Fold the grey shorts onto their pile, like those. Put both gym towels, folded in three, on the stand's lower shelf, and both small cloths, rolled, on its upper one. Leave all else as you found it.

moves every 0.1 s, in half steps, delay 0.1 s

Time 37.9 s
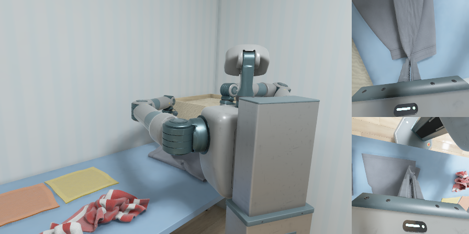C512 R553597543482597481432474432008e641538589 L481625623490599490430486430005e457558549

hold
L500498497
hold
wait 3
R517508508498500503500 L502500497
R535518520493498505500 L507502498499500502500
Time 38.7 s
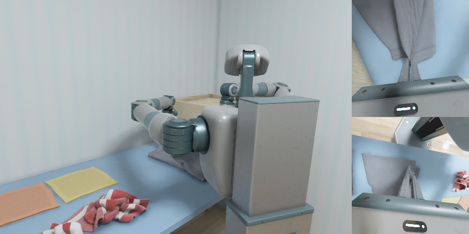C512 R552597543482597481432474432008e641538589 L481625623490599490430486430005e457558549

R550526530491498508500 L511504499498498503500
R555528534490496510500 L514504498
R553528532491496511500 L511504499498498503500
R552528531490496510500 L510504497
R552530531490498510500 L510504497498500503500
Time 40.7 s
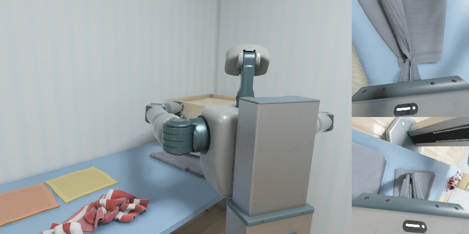C512 R587632567460577451451436440008e691572564 L490634624483597481435475428005e473563555

R503506500
hold
L498498496
hold
hold
hold
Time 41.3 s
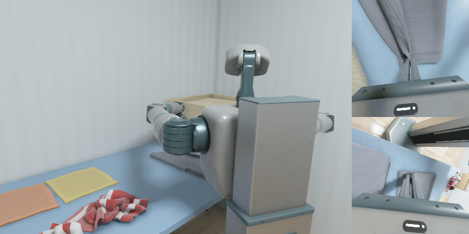C512 R588634568459577450452436440008e691574563 L491634624482597481435474428005e475563556

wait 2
R500500500504500495503 L500502497501500498510
R502504504509500492514 L503504500501500498517
R503504505513500490500 L503506502502500497500
R506504505514500488500 L506506505
R506504505516500487500 L508504506504500495500
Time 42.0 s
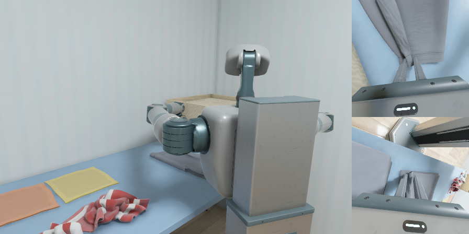C512 R589634569463581454449441437022e691573564 L491635624483597482435475428022e475564556

R508504506517500485500 L511502506508500493500
R508502509521500483500 L512500507509500492500
R511502509521500483503 L513500510510500490503
R513500510521500483500 L514500511510500490500
R514500511521500483500 L516500512510500490500
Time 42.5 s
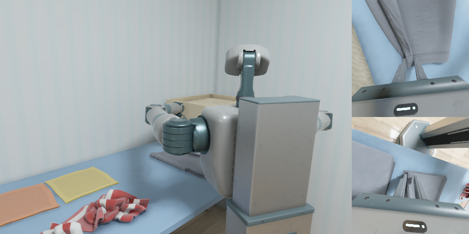C512 R591636571472589465444455431025e690571565 L493636627488598487434482427025e473564555

R513500513521500483500 L516500512510500490500
R511500512521500483500 L516498512510500490500
R511498512521500483500 L513498513510500490500
R511498512521500483500 L514498511509500492500
L509498507508500493500
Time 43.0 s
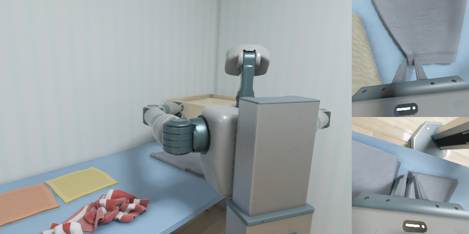C512 R594636574483596479439473425025e688569567 L497636630494600494433492426025e470565554

R505498504508500493500 L506498502
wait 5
R498498496
hold
hold
R493478502512494492504e475482521 L503480480502492497504
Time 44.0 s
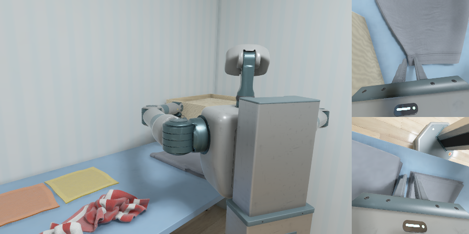C512 R595636575487598484438479424025e687568568 L498636631497600496433495426025e469565554

R487458507521486483506e459468539 L508460461505484497506
R477446513529482480500 L510448439507478495500
R470448515526478480506 L512452425507474495506
R470462515518472487500 L511464422504468495500
R472476513511464493506 L512474428502462497506
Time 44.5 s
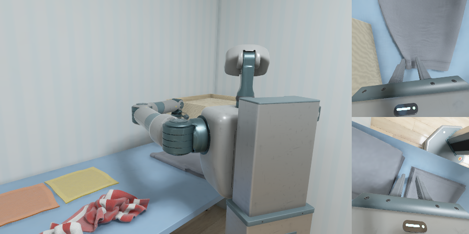C512 R591628577498600498446497416037e679563575 L500629622499600500443500418037e457562549

R470484512504458498500 L509482431500456497500
R468488511500456500507 L509486431498454499507
R463490511500456500500 L509488425498454499500
R462490513500456500506 L508490422498454499506
R462490513500456500500 L507490418498454499500
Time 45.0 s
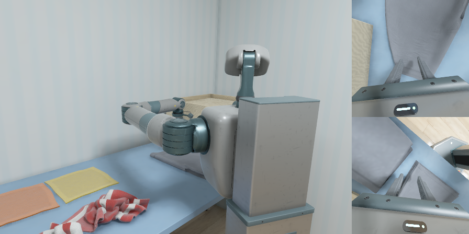C512 R585625580500600500473500404056e670561580 L502626607500600501471501404056e446561544

R462492513500456500506 L508490419498454499506
R460492514500456500500 L508490419498454499500
R460494514502454501506 L510492421497454500506
R460494514502454501500 L511492422497454500500
R460496514502456501506e458496518 L513494426500452500506
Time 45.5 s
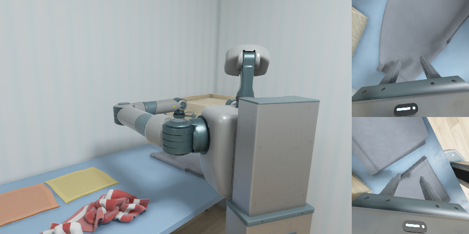C512 R577624583500600499505499400068e662561585 L504624591500600501504501400068e438560538

R456498516501456498500 L516496426500452500500
R451502520501456498505 L519500425500454500505
R446506523500454500500 L523504426498454499500
R440510527502454501505 L529510428498454499505
R439514525502454501500 L532514434498454499500
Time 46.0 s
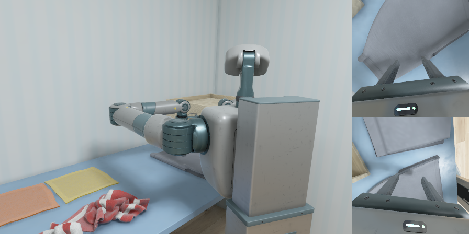C512 R567625587500600499537499407084e652560589 L508624576500600501536501407084e434560535

R439516525502454501505 L533516437498454499505
R444516525500454500500 L531516443498454499500
R448520523502456501500 L528520448500456500500
R454536519502464501500 L525536456500464500500
R462550516502476501500 L522550463500474500500e506528505
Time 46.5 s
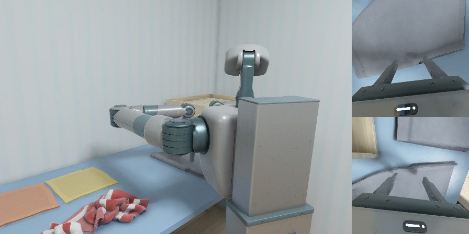C512 R555628593500600500565500424089e641563592 L514628564500600500564501423089e434562535

R476544511e471522505 L514544476
hold
R497506500502498501500
hold
R500498497
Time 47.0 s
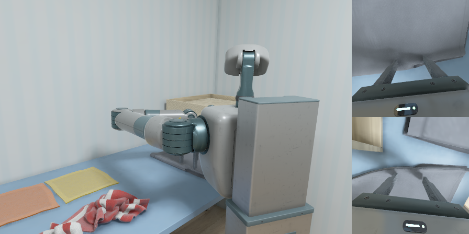C512 R551635595500600500571500429089e636566593 L516635561500600500571500429089e436566536

hold
hold
hold
R501498498
L500498500
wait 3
R500508500 L503508500
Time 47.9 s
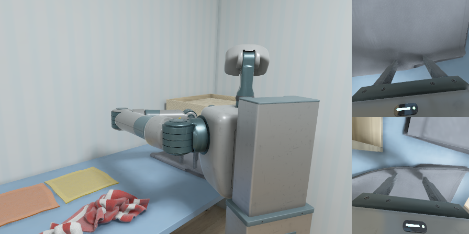C512 R551635595500600500571500429089e636566593 L516635561500600500571500429089e436566536

R501516498 L504516501
R501516498 L504518501
R500508497
hold
hold
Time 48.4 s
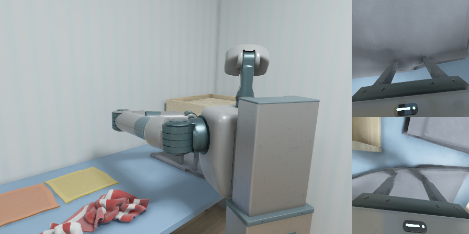C512 R551638595500600500571500429089e636568593 L517637562500600500571500429089e436567537

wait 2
R501500498
R501502498 L498502499
R501504498 L498504499
R498506499 L500506497
R498506499 L500506497
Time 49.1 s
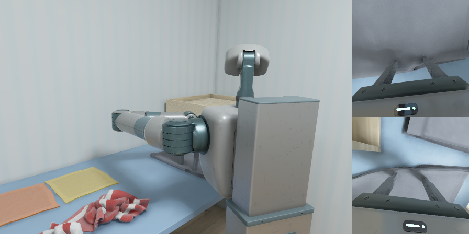C512 R551638595500600500571500429089e636568593 L517638562500600500571500429089e436568536

R498508499 L500508497
R500506497
R500506497 L500506497
R500506497 L500506497
hold
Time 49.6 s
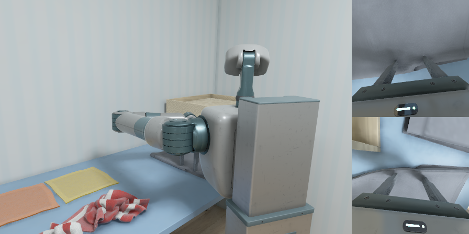C512 R551639595500600500571500429089e636569593 L517639561500600500571500429089e436569536

hold
hold
hold
hold
R500504497500500500494 L498504499500500500494
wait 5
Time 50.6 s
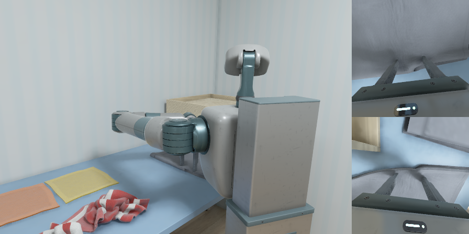C512 R551639595500600500571500429083e636569593 L517639561500600500571500429083e436569536

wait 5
R501506498
hold
hold
R500504497
hold
hold
hold
R500506497
hold
hold
R501504498
hold
hold
R500506497
hold
hold
hold
R501504498 L500506497
hold
L500504497
R500506497
hold
hold
hold
R501504498
hold
hold
hold
R500506497
hold
hold
hold
R501504498
hold
hold
R500506497
hold
hold
hold
R501504498500500500492 L498506499499500502492
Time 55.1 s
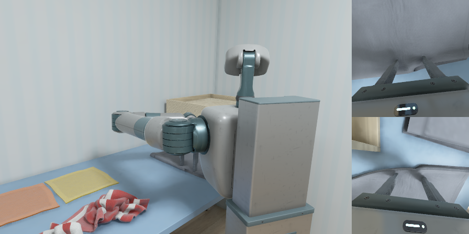C512 R551639595500600500571500429083e636569593 L517639561500600501571500429083e436569536

hold
L500504500
L500504497500500500500
R500506497
L500504497
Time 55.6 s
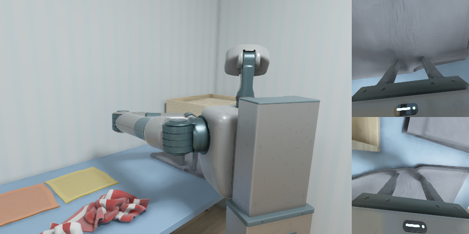C512 R551639595500600500571500429075e636569593 L517639561500600500571500429075e436569537

R500506497500500500492 L500504497500500500492
hold
R501504498
hold
R501506498500500500492 L498506499500500500492
hold
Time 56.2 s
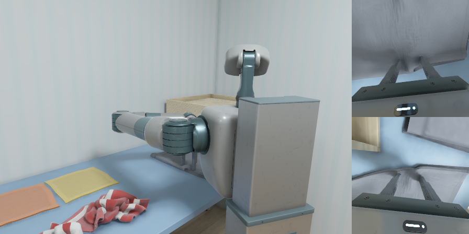C512 R551639595500600500571500429068e636569593 L517639561500600500571500429067e436569536

L500504497
hold
R501504498500500500492 L498504499500500500492
hold
R501506498
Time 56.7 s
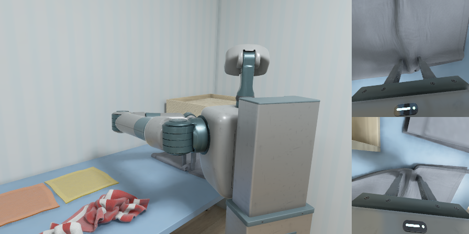C512 R551639595500600500571500429052e636569593 L517639561500600500571500429052e436569536

hold
R501506498500500500493 L500504497499500502493
hold
R501504498
hold
R501506498500500500492 L501506498500500500492
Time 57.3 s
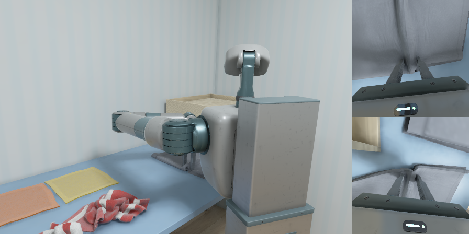C512 R551639595499600500571500429045e636569593 L517639561500600500571500429045e436569536

hold
L500504497
hold
R500504497501500498492 L498504499500500500492
hold
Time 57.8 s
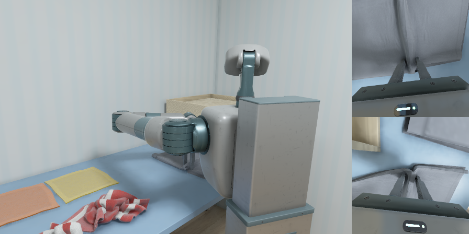C512 R551639595499600500571500429030e636569593 L517639561500600500571500429030e436569536

R500506497
hold
R501506498500500500492 L501506498500500500492
hold
R501504498 L500504497
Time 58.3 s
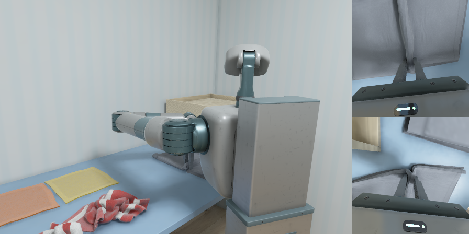C512 R551639595500600500571500429023e636569593 L517640562500600500570500429022e436569536

hold
R501506498500500500492 L500504497500500500492
hold
hold
hold
R501506498498500499492 L498506499500500500493
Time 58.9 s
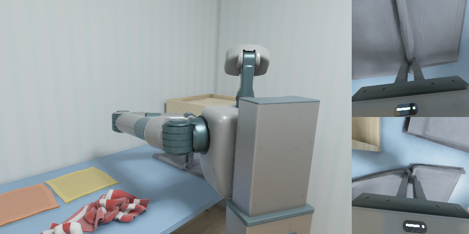C512 R551639595499600501571501429016e636569593 L517639561500600501570501429015e436569536

hold
R502506497 L498506499
hold
L498506499499500502495
L498506499499500502495
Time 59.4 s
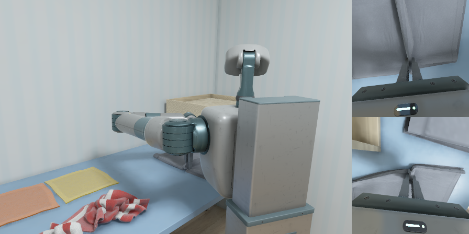C512 R551639595499600500571500429008e636569593 L517639561500600501570500429007e436569536

hold
L498504499
hold
hold
L498506499
hold
hold
hold
L498504499
hold
L498506499
hold
hold
L498504499
hold
R502508497 L498506499
hold
R502506497
L498504499
hold
L498506499
hold
hold
L498504499
hold
hold
L498506499
hold
hold
hold
L498504499
R501508498
hold
R502506497 L498506499
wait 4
L498504499
hold
hold
L498506499
hold
hold
L498504499
hold
L498506499
hold
hold
L498504499
hold
L498506499
hold
hold
L498504499
R502500497e497498500 L498498499e498498499
R502490497e497488500 L498488499e498490499
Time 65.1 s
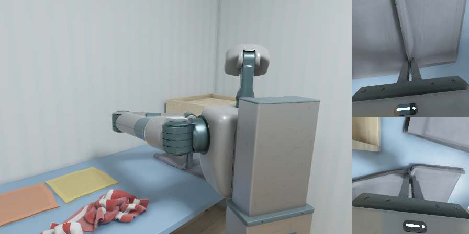C512 R551639595499600500571500429008e636569593 L517639561500600500570500429007e436569537

R501478498e497478500 L498476499e498478499
R501464498e497466500 L500464497e498466499
R500452497e497454500 L500452497e498454499
R500440497e497446500 L500442497e498444499
R500432497e497440500 L500434497e500438500
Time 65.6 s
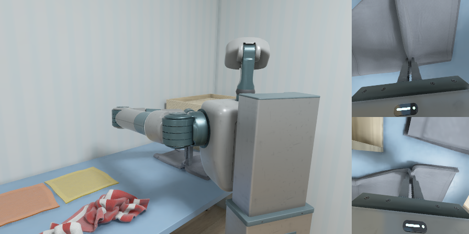C512 R551633595500600500571500429008e636564593 L517633562500600500570500429007e436564536

R501428498e499436502 L500428497e500436500
R501434498e499440502 L500432497e500440500
R501442498e499448502 L500442497e498448499
R501448498e497454500 L500448497e498454499
R501448498e497452500 L501448498e498452499
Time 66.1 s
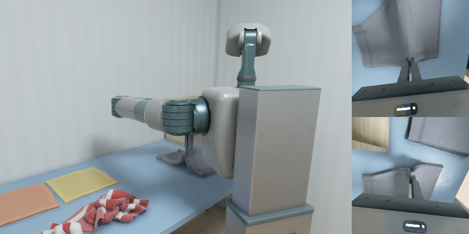C512 R551620595500600500571500429008e636551593 L517620562499600500570501429007e436551537

R501444498e497448500 L501444498e500448500
R500444497e497448500 L501446498e500448500
R500444497e497446500 L500444497e498446499
R500442497e497444500 L500442497e498444499
R501440498e497442500 L500438497e498442499
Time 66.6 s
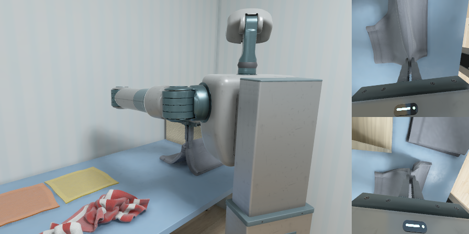C512 R551609595500600500571500429008e636540593 L517609562499600500570500429007e436540537

R501438498e497442500 L500438497e498442499
R501438498e497442500 L500438497e498442499
R500438497e497442500 L500438497e498442499
R500438497e497442500 L500438497e498442499
R500438497e497442500 L500440497e498442499
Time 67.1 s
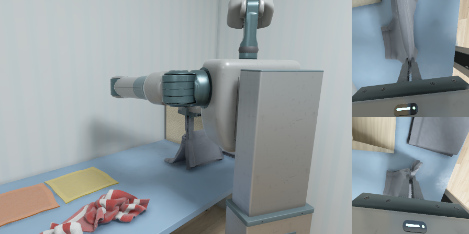C512 R551597595500600500571500429008e636528593 L517597562499600500570500429007e436528537

R500436497e497442500 L500438497e498442499
R501438498e497442500 L500438497e498442499
R501438498e497442500 L500438497e500442500
R501440498e497442500 L501438496e500442500
R500440497e497444500 L501440496e500444500
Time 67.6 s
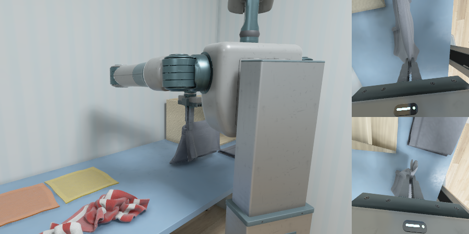C512 R551584595500600500571500429008e636516593 L517584562499600500570500429007e436515537

R500438497e497442500 L501438498e500442500
R500438497e497442500 L500438497e498442499
R501438498e497442500 L500438497e498442499
R501442498e497444500 L500442497e498444499
R500450497e497448500 L500450497e498450499
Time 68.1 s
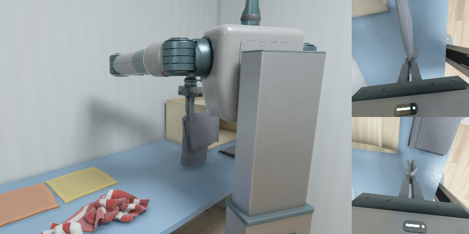C512 R551572595500600500571500429008e636503593 L517572562500600500570500429007e436503537

R500460497e497458500 L500462497e498460499
R500472497e497472500 L500472497e498472499
L500482497
hold
hold
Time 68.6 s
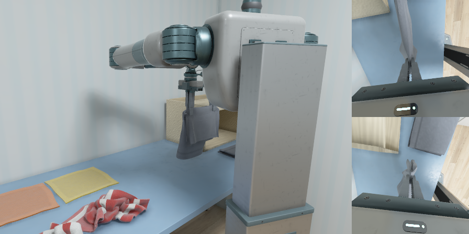C512 R551566595500600500571500429008e636495593 L517566562499600500570500429007e436495536

hold
hold
hold
hold
hold
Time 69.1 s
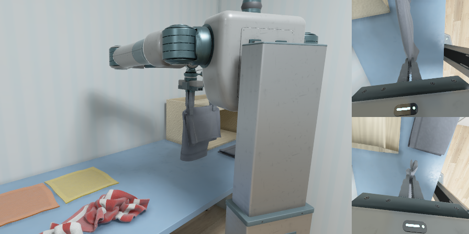C512 R551566595500600500571500429008e636495593 L517565562499600500570500429007e436495537

hold
hold
hold
hold
hold
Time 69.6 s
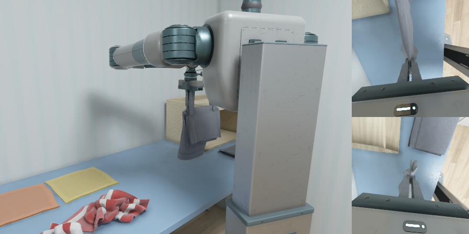C512 R551566595500600500571500429008e636495593 L517565562499600500570500429007e436495537

hold
hold
hold
hold
hold
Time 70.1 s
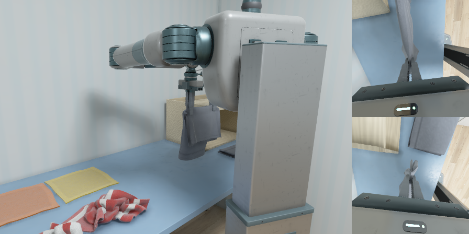C512 R551566595500600500571500429008e636495593 L517565562499600500570500429007e436495537

hold
hold
hold
hold
hold
